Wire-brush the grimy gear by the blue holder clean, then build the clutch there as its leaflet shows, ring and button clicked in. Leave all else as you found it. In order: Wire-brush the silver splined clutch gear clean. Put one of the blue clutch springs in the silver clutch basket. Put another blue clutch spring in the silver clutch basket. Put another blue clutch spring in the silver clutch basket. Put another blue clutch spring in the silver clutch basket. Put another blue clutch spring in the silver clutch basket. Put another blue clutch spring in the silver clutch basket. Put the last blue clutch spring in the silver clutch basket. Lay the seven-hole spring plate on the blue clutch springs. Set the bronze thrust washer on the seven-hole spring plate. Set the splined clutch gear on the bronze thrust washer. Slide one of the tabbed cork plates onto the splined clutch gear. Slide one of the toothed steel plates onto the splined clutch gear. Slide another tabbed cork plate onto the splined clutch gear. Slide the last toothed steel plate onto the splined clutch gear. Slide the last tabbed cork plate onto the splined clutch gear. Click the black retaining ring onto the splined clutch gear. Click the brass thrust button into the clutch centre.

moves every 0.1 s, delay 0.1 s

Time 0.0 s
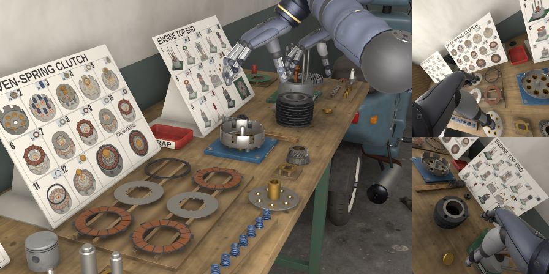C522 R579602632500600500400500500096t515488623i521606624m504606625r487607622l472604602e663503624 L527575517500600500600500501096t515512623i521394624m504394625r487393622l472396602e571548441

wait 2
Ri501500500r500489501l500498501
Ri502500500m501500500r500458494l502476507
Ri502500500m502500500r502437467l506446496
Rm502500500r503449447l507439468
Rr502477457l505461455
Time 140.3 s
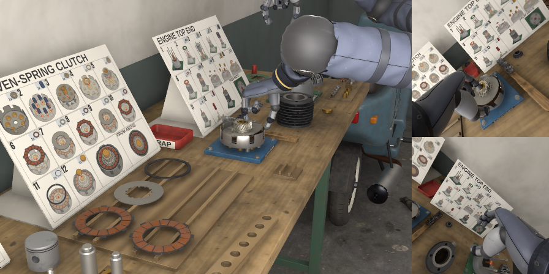C522 R554561618500600500408500539055t515512625i524581626m506582625r490540566l478539559e633556646 L532612553491599512583514447028t515483624i515424625m506456573r490459564l479462557e542545457

L500487500
L500488500l500500501
L501493499l500500501
hold
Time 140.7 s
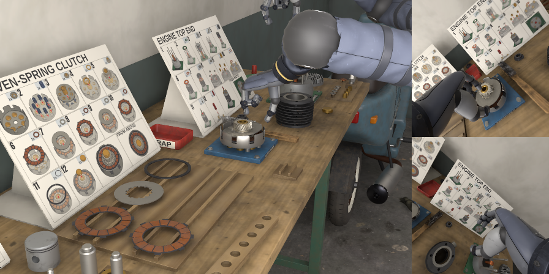C522 R554561618500600500408500539055t515512625i524581626m506582625r490540566l478539559e633556646 L532607553491599512583514447028t515483624i515424625m506456574r490459566l479461558e543542456

hold
hold
L491501506498500498500t500505500i500494500l500500501
L483502512495500496500e500495517
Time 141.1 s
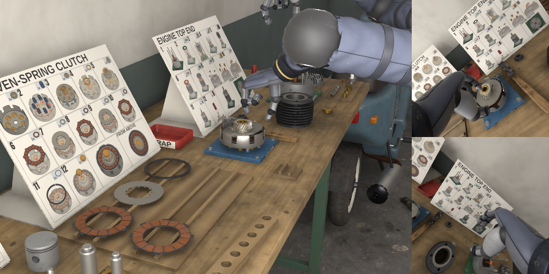C522 R554561618500600500408500539055t515512625i524581626m506582625r490540566l478539559e633556646 L531607554492599510584512447030t515484624i515423625m506456574r490459566l479461559e543542457

L480506516493500494500
L481510515492500494500
L489516509495500496500
L496518502
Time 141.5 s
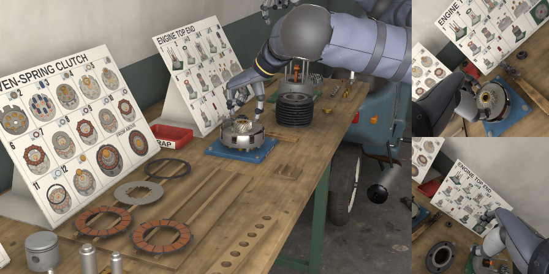C522 R554561618500600500408500539055t515512625i524581626m506582625r490540566l478539559e633556646 L524612559500600500584500446036t515488624i515418625m506456574r490459566l478461560e542543467

L500512499
hold
hold
L500500500
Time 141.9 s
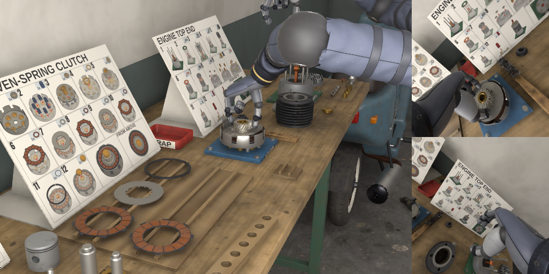C522 R554561618500600500408500539055t515512625i524581626m506582625r490540566l478539559e633556646 L524615559500600500584500446036t515488624i515418625m506456574r490459566l478461560e542545467

Lt500495500i500504500
L500500499t500494500i500505500
Li500505500
Lt500496500i500505500
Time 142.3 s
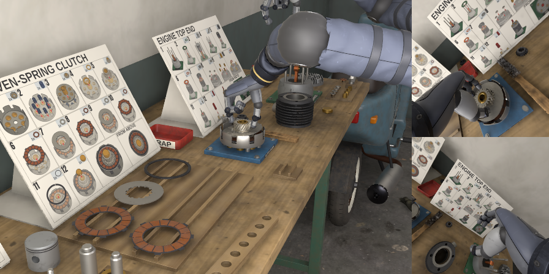C522 R554561618500600500408500539055t515512625i524581626m506582625r490540566l478539559e633556646 L524615559500600500584500446029t515483624i515423625m506456574r490459566l478461560e542545467

Lt500501500i500504500
Li500505500
Lt500496500i500503500
Lt501489499i501509499m500500497r500500497l501499498
Lt501483497i501515496
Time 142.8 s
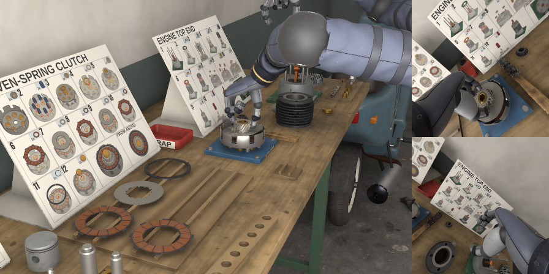C522 R554561618500600500408500539055t515512625i524581626m506582625r490540566l478539559e633556646 L524615559500600500584500446027t515483624i515426626m507456574r490459566l479461559e542545467

Lt501483497i502516496m500500497r500500497l501499497
Lt501482497i502518496m500500497r500500497l501500497
Lm500500497
Lm500500497r500500497l500500498
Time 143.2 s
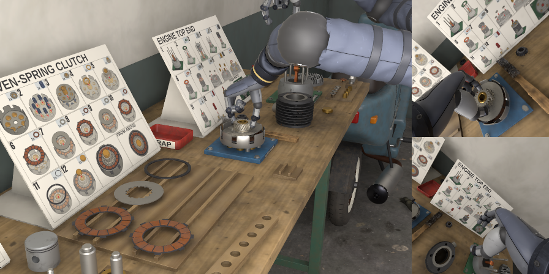C522 R554561618500600500408500539055t515512625i524581626m506582625r490540566l478539559e633556646 L524615559500600500584500446025t515482624i515427625m507456569r490460562l479461556e542545467

Lm500500497r500500497l500500498
L500500500500502500500
L499500500500512500500m500500497r500499497l500499498
L498500500500520500500e500499487
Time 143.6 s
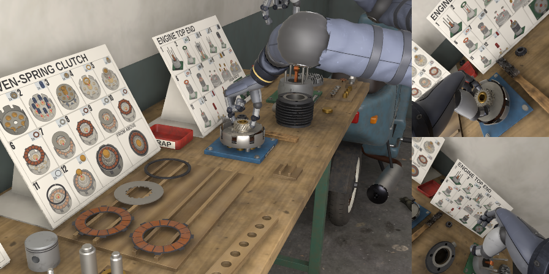C522 R554561618500600500408500539055t515512625i524581626m506582625r490540566l478539559e633556646 L524615559500600500580500439025t515482624i515427625m507456566r490459559l479460553e542545465

L498499499501514501500m500500497l500499498
L499500499501501500500
L501500500500478500500m500499498r500499499l500499499e498511510
L501500499499460500500
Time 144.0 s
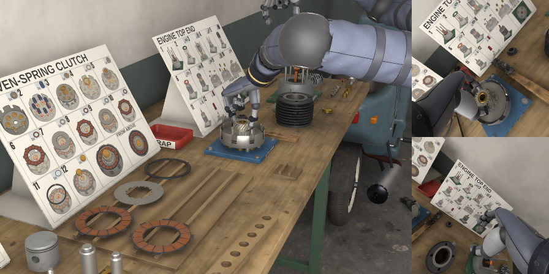C522 R554561618500600500408500539055t515512625i524581626m506582625r490540566l478539559e633556646 L523615559500600500581500441026t515482624i516427625m507456563r490459557l478459551e542547465

L501500499500470500500
L501500500500491501500r499499499
L501500500500510500500
L501500500500520500500
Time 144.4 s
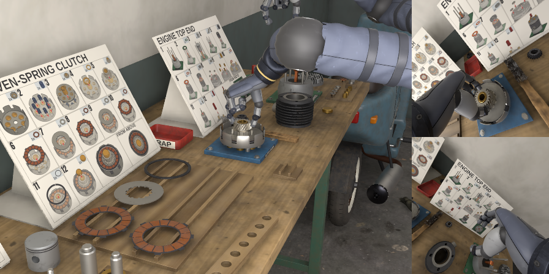C522 R554561618500600500408500539055t515512625i524581626m506582625r490540566l478539559e633556646 L524615559500600500591500458026t515482624i515427625m507455562r490457556l478458551e542548469

L501500500500515500500
hold
hold
hold
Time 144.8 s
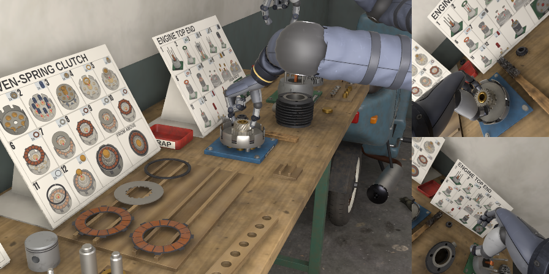C522 R554561618500600500408500539055t515512625i524581626m506582625r490540566l478539559e633556646 L524615559500600500584500446026t515481624i515426625m507455562r489457556l478458551e541548466

hold
Lt501487498i501513498
Lt500496499i500504499
Lt500501500i500499500
Lt500502500i500498500
Lt500503500i500497500
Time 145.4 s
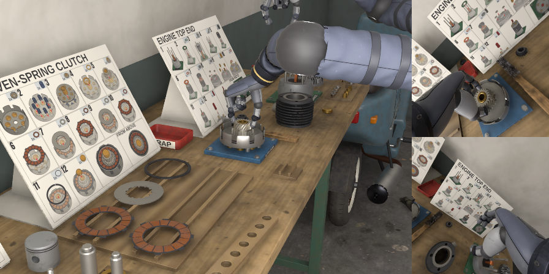C522 R554561618500600500408500539055t515512625i524581626m506582625r490540566l478539559e633556646 L524615559500600500584500446029t514483624i515424625m507455562r489457556l478458551e541548466

Lt500504500i500497500
Lt500506500i500494500m500501505r500500503l501502502
Li500496500m500501506r500501504l501503503
L500499500t501502500i500497500m500500506r500502507l500502505
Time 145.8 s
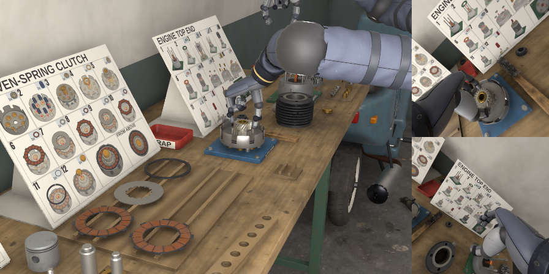C522 R554561618500600500408500539055t515512625i524581626m506582625r490540566l478539559e633556646 L524615559500600500584500446036t514488624i515419625m507456566r490458558l479460553e541549466

Lm500500506r500501504l500501504
L500498500m500500505r500499503
L500492500m500501504r500500502l501500502e501493499
L500484500r500500502l501500502e502488499
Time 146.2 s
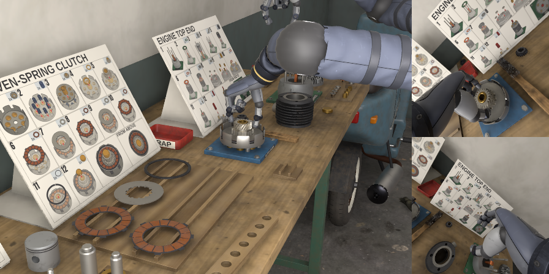C522 R554561618500600500408500539055t515512625i524581626m506582625r490540566l478539559e633556646 L524613559500600500584500446037t515489624i515418625m507456573r490458563l478461557e542547466

L500480500
L501481500m500500501r500500501l500500502
L500488500r500501501
hold
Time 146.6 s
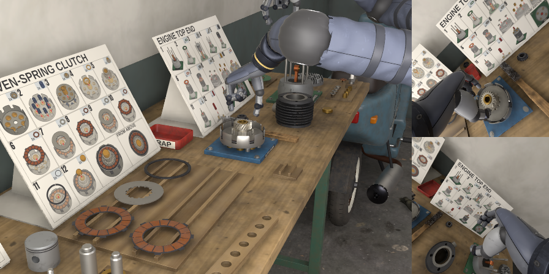C522 R554561618500600500408500539055t515512625i524581626m506582625r490540566l478539559e633556646 L524606559500600500584500446036t515489624i515418625m507457574r490459565l478461559e542543465

Lr500501501
hold
L500500498t500504500i500496500
L497501489t500513500i500487500
L492502479t500519500i500481500
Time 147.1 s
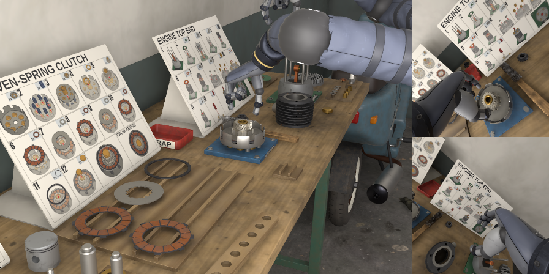C522 R554561618500600500408500539055t515512625i524581626m506582625r490540566l478539559e633556646 L524606558500600500584500446040t515491624i515416625m507457574r490460566l478461560e542544463

L488503468500498500500e502499471
L485504459500496500500
L483504454500494500500
L483505451500494500500
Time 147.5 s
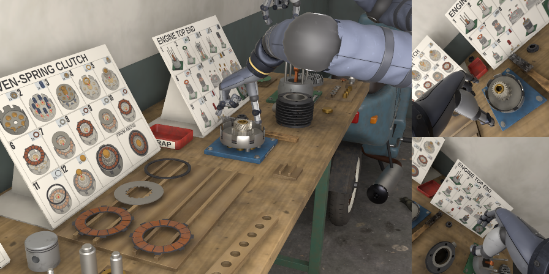C522 R554561618500600500408500539055t515512625i524581626m506582625r490540566l478539559e633556646 L518608543500600500586501450066t515508624i515398625m507457574r490460566l478461560e544545448

L482505450500494500500e511504459
L481505450500493500500e513503461
L482504450500492500500e514506464
L482505450499492500500e516505464
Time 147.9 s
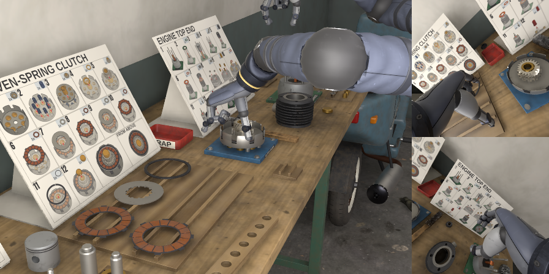C522 R554561618500600500408500539055t515512625i524581626m506582625r490540566l478539559e633556646 L510610521499600501591501459066t515508624i515398625m507457574r490460566l478461560e549547430

L482505450499492500500
L482504451500492500500
L482505450500492500500
L481505450500492500500
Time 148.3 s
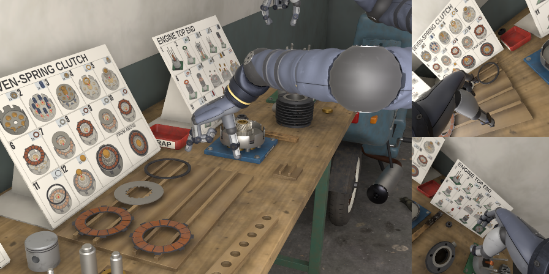C522 R554561618500600500408500539055t515512625i524581626m506582625r490540566l478539559e633556646 L502612498499600501596501471066t515508624i515398625m507457574r490460566l478461560e557551415

L481505450500492500500e518503478
L482504450499492500500
L482504451499492501500
L482505451500493500500
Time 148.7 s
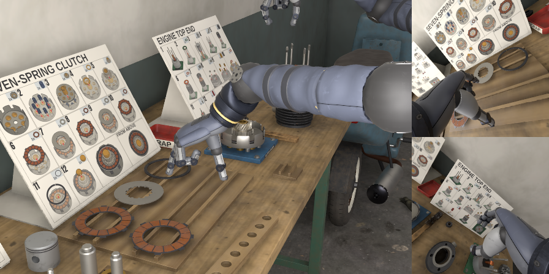C522 R554561618500600500408500539055t515512625i524581626m506582625r490540566l478539559e633556646 L493614476499600500598501483066t515508624i515398625m507457574r490460566l478461560e566553406

L482505450500493500500
L482505451500494501500
L483504454500495500500
L485503459499495500500
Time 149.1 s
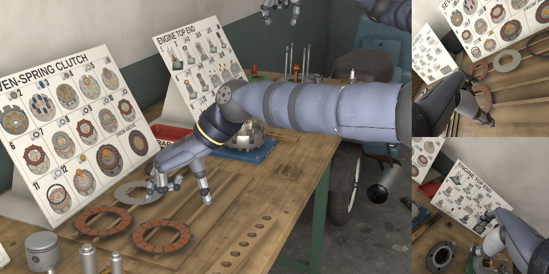C522 R554561618500600500408500539055t515512625i524581626m506582625r490540566l478539559e633556646 L485617454499600501600501492066t515508624i515398625m507457574r490460566l478461560e572556400

L488503468
L492502477e505498497
L496501487
hold
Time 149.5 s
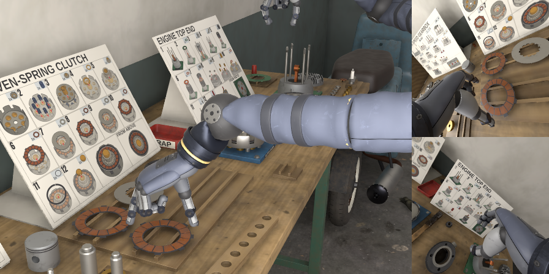C522 R554561618500600500408500539055t515512625i524581626m506582625r490540566l478539559e633556646 L480618441499600500600501496066t515508624i515398625m507457574r490460566l478461560e573556399

L500500500500499500500
hold
hold
L500508501500501500500
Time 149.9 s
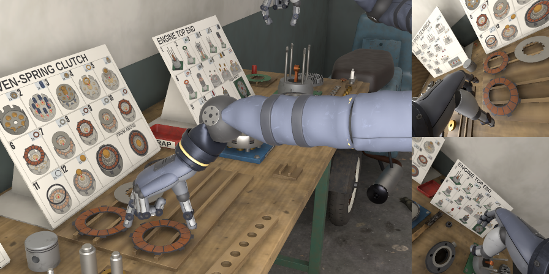C522 R554561618500600500408500539055t515512625i524581626m506582625r490540566l478539559e633556646 L480618441499600500600501497066t515508624i515398625m507457574r490460566l478461560e573556399

L500515501
L499519501
L499519501
L500515500
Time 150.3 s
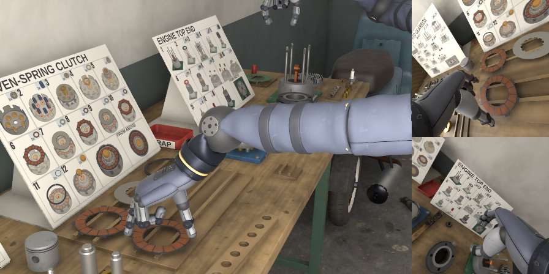C522 R554561618500600500408500539055t515512625i524581626m506582625r490540566l478539559e633556646 L480624441499600500600501496066t515508624i515398625m507457574r490460566l478461560e572558400

L501510500500501501500
L501506500
hold
hold
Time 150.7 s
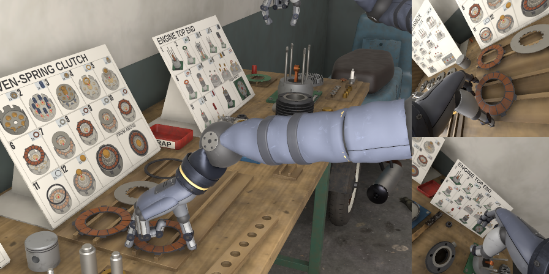C522 R554561618500600500408500539055t515512625i524581626m506582625r490540566l478539559e633556646 L480628441499600500600501495066t515508624i515398625m507457574r490460566l478461560e572558400

hold
Lt500495500i500507500
hold
Lt500496500i500506500
Lt500497501i500503501
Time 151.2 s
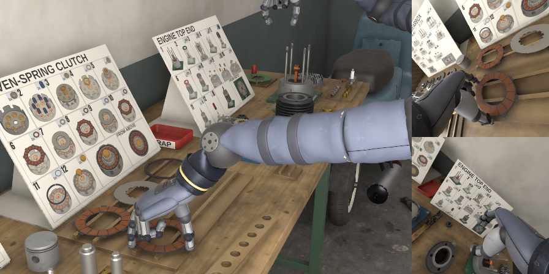C522 R554561618500600500408500539055t515512625i524581626m506582625r490540566l478539559e633556646 L480628441499600500600501495059t515505624i515404625m507457574r490460566l478461560e572558400

Lt500489502i501512502m500500498r500500498l501499498
Lt500480502i501520502m500500497r500500497
Lt500477502i501523501m500500497l501499497
Lt501477501m500500497r500500497l501500497
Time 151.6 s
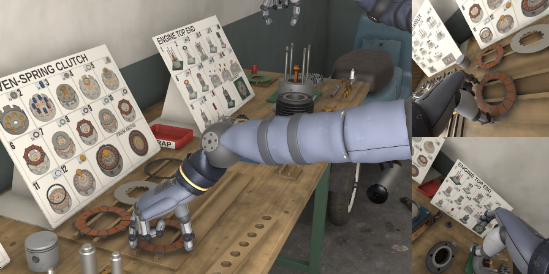C522 R554561618500600500408500539055t515512625i524581626m506582625r490540566l478539559e633556646 L480628441499600500600501495056t515503625i515406626m507457572r490460563l479460558e572558400

Lm500500497r500500497
Lm500500497l500500498
Lm500500497r500500497l500500498
hold
L500494500m500500497r500499497l500499498
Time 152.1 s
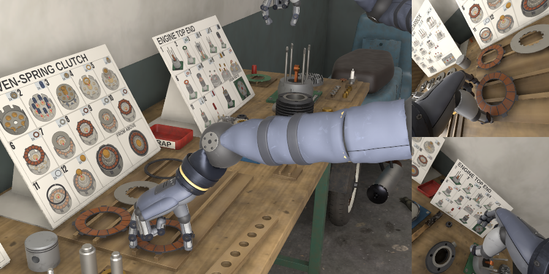C522 R554561618500600500408500539055t515512625i524581626m506582625r490540566l478539559e633556646 L480628441499600500600501495056t515502625i515406626m507457568r490460560l479460554e572558400

L500483500
L503476509m500500497r500499498l500499498
L509475524500502499500
L513478537500504499500
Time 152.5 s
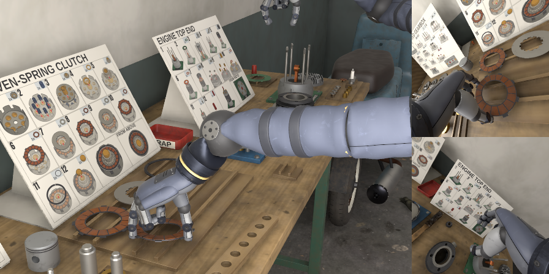C522 R554561618500600500408500539055t515512625i524581626m506582625r490540566l478539559e633556646 L481621444499600500600501495056t515502625i515406626m507457564r490459557l478459552e572557399

L516482545500505500500m500499499r500499499l500499499e492492507
L518485549500505500500e489490510
L518487549500505500500e487492512
L518489549500505499500m500499499r499498499e484492516
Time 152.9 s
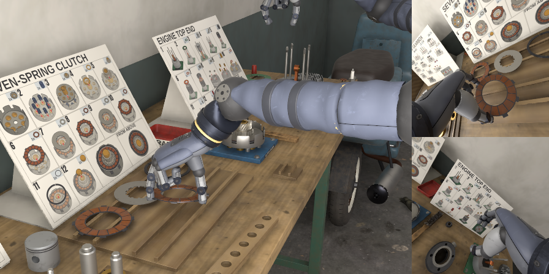C522 R554561618500600500408500539055t515512625i524581626m506582625r490540566l478539559e633556646 L488613464499600500599501487056t515502625i515406626m507456563r490458556l478458551e568553403

L518490550500505499500e482491519
L518490550500505500500e482491520
L519491550501505499500e482490522
L519491550501505499500e481490526
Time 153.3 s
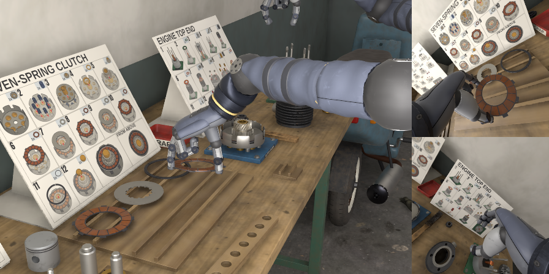C522 R554561618500600500408500539055t515512625i524581626m506582625r490540566l478539559e633556646 L496609486499600500598501480057t515502625i515406626m507455562r489457556l478458551e560549412

L518492550500506500500e480491530
L518493550500506500500e481491531
L518494550501505500500e482491534
L518494550500505499500e483491536
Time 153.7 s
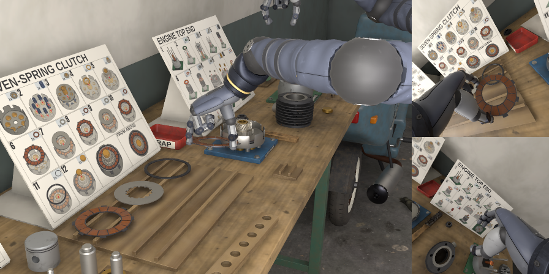C522 R554561618500600500408500539055t515512625i524581626m506582625r490540566l478539559e633556646 L505606509500600500596500472057t515502625i515406626m507455562r489457556l478458551e551545426

L519494551500505499500e484492539
L519496551500505500500e486493540
L518497550501505500500e488496542
L517499548501505500500e491496540
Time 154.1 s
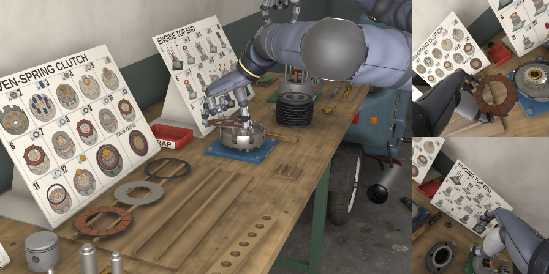C522 R554561618500600500408500539055t515512625i524581626m506582625r490540566l478539559e633556646 L513604531500600500593500464057t515502625i515406626m507455562r489457556l478458551e545542445

L516501544500505500500
L514504536500504500500
L510508525
L506507514501501500500
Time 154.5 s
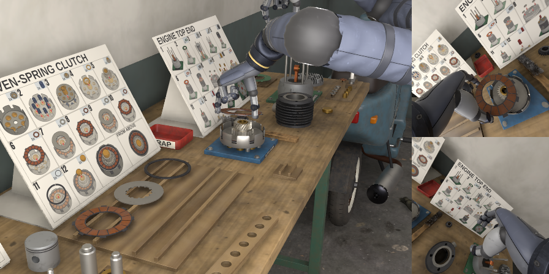C522 R554561618500600500408500539055t515512625i524581626m506582625r490540566l478539559e633556646 L520605549501600500591499458057t515502625i515406626m507455562r489457556l478458551e543542460

L502503505
L500500501
hold
hold
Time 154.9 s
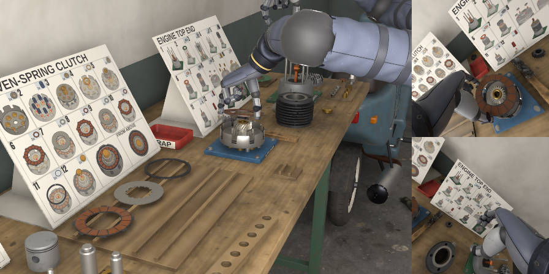C522 R554561618500600500408500539055t515512625i524581626m506582625r490540566l478539559e633556646 L520606552501600500591500458057t515502625i515406626m507455562r489457556l478458551e542543461

L500507499499500502500
L500514499498500504500
L500517500
L500517500e499505504
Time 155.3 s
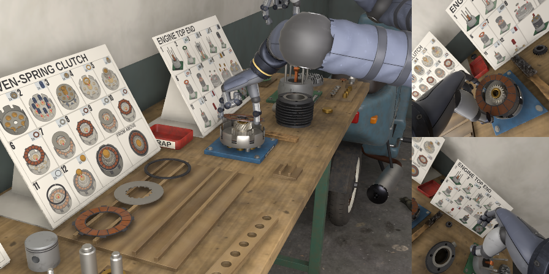C522 R554561618500600500408500539055t515512625i524581626m506582625r490540566l478539559e633556646 L520611552497600498591502458057t515502625i515406626m507455562r489457556l478458551e542545462

L500515500
L500511499500500501500
hold
L501501500
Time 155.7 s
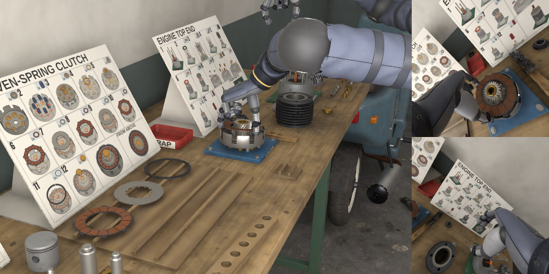C522 R554561618500600500408500539055t515512625i524581626m506582625r490540566l478539559e633556646 L520616552496600499591503458056t515502625i515406626m507455562r489457556l478458551e542547463

L500500500
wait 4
L500500499
hold
hold
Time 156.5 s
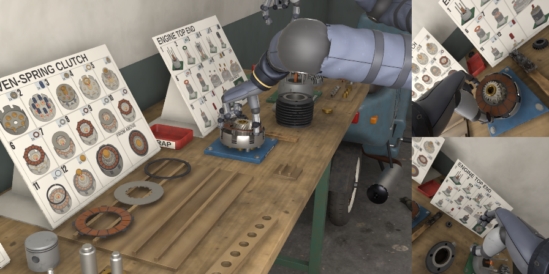C522 R554561618500600500408500539055t515512625i524581626m506582625r490540566l478539559e633556646 L520616552496600498591503458058t515503625i515405626m507455562r489457556l478458551e542547463

Lt500489501i500511501
Lt499500500i499500500
Lt500501500i500499500
Lt500502500i500498500
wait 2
L500497500
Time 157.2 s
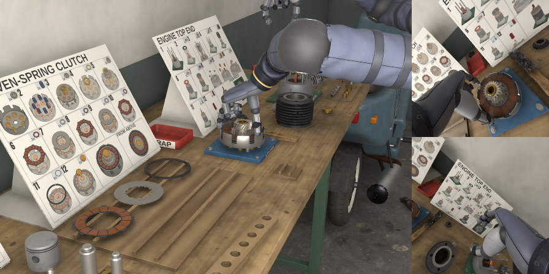C522 R554561618500600500408500539055t515512625i524581626m506582625r490540566l478539559e633556646 L520616551496600498591503458061t515505625i515403626m507455562r489457556l478458551e542547463

L500490500
L500484500i500498500m500501503r500502502l500501502
L500482500m500502507r500501504l501502503
L500486500t500501500i500498500m500501508r500502507l501502506
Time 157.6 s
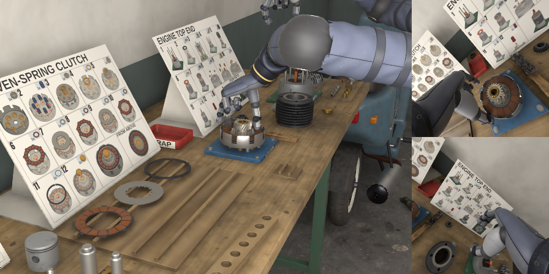C522 R554561618500600500408500539055t515512625i524581626m506582625r490540566l478539559e633556646 L520610551496600499591503458061t515505625i515401626m507456565r490458558l478459553e542544462

Lm500501507l501501503
L500499500m500500505r500500503
Lr500500502l500500502
Lr500500502
